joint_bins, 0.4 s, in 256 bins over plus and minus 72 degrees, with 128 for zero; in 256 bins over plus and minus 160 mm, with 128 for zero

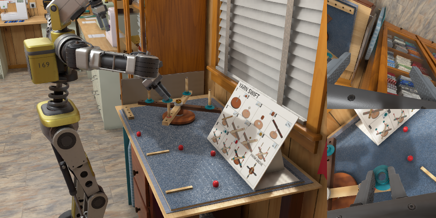R joints 87 52 -102 132 -137 103 121, 414 -258 211, 50 -43 -75, -65 -76 0, 25. L joints 144 80 -103 121 -70 109 -136, 324 340 437, 26 0 -97, 0 100 0, 110. Torso joints 471. Base. Camera -227 -1614 778, 38 84 -39, 90 -43 -2

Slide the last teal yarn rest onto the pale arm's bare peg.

141 106 120 126 142 130 142 0 128 127 128 128 128 128 128 255 127 128 128 128
